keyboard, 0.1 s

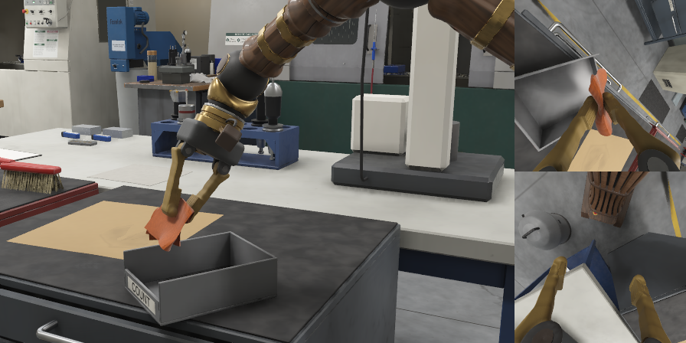R 529 219 991, 0 100 0, -95 0 -32, 100. L -109 240 825, -42 87 -26, -75 -50 -45, 7. Camera 1250, 0 22 98, 100 0 0

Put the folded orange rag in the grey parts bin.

L> a2 f7 s1 x3
